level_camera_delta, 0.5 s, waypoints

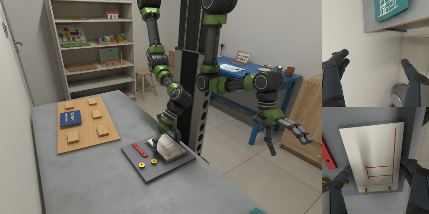R 39 570 720, 1 100 0, 83 -1 56, 108, tips 0 -63 146, 12 63 147, -12 62 146. L 444 413 527, 32 58 -75, -22 81 53, 120, tips 0 69 146, 12 -68 147, -12 -68 147. Base. Camera 611, 1 46 89, 100 -2 0

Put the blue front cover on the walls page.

R497486501500500500509t500495500i500505500m500504500 L500500500t500500500i500500500m500500500 B500500500
